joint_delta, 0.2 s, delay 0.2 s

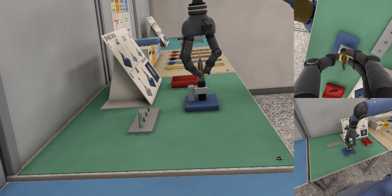R joints 133 26 -104 127 -70 34 163, 532 -19 127, 0 1 -100, 87 49 0, 16, tips 0 -20 176, 15 17 177, -15 19 178. Torso joints 461. Base. Camera 353 1046 337, 33 -91 -26, -95 -31 -11

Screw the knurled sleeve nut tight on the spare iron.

R505501496499504501411507t500496501i500504500m500505500 B500500500
